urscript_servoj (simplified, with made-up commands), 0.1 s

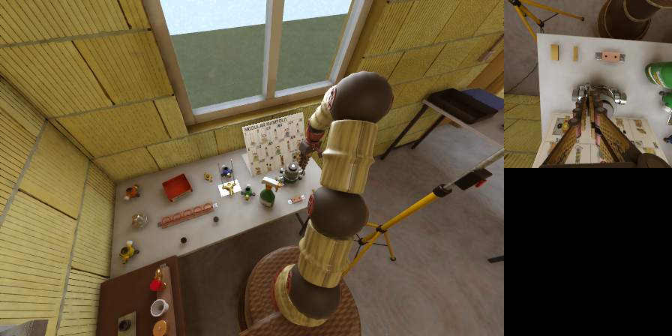R joints 34 34 2 104 0 39 -40, 523 -335 159, 1 0 -100, -10 100 0, 4. Torso joints 257. Base. Camera 48 158 941, 57 -23 -79, -38 -93 0
servoj([0.5983, 0.5919, 0.0406, 1.8094, 0.0012, 0.6878, -0.6946])
rq_move(248)
set_torso([0.257])
set_base([0.000, 0.000, 0.0000])

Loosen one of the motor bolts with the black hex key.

servoj([0.5957, 0.5865, 0.0458, 1.8116, -0.0022, 0.6864, -0.8858])
rq_move(255)
